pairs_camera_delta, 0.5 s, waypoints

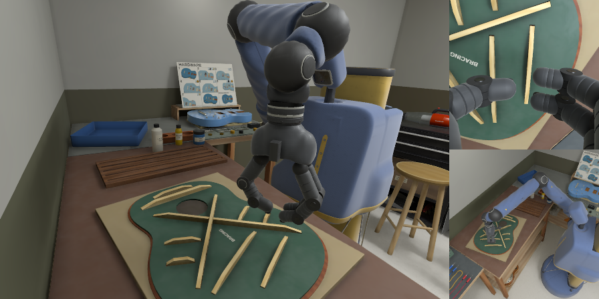R 99 121 474, -1 95 31, 88 15 -45, 16, tips 0 -20 158, 15 18 160, -15 18 160. Base. Camera 377, 3 -94 -33

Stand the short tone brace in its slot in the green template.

position x=-8 y=-65 z=+6 rotation rx=+0.3 ry=+0.0 rz=-0.1 grip=-1 thumb thumb_x=+0 thumb_y=+0 thumb_z=+0 index index_x=+0 index_y=+0 index_z=+0 middle middle_x=+0 middle_y=+0 middle_z=+0 | base forward=+0 left=+0 turn_left=+0.0
